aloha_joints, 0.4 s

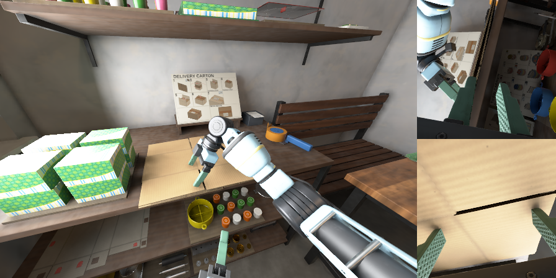R joints 100 11 -34 65 66 -100 127, 656 -77 29, 0 50 -87, -100 0 -1, 109. L joints 74 11 -96 113 -57 -72 -4, 427 -118 -22, 87 -49 9, 8 -5 -100, 27. Torso joints 258. Base. Head -15 29. Camera 245 -24 405, 84 -23 -49, -26 -97 0
[1.297, 0.200, -1.678, 1.977, -0.986, -1.261, -0.075, 0.25, 1.741, 0.191, -0.595, 1.143, 1.159, -1.749, 2.210, 0.99, 0.258, 0.000, 0.000, 0.000, -0.264, 0.509]

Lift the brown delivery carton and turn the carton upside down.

[1.295, 0.186, -1.675, 1.962, -0.984, -1.257, -0.076, 0.25, 1.617, 0.297, -0.623, 1.478, 1.228, -1.775, 2.393, 1.00, 0.260, 0.000, 0.000, 0.000, -0.264, 0.509]
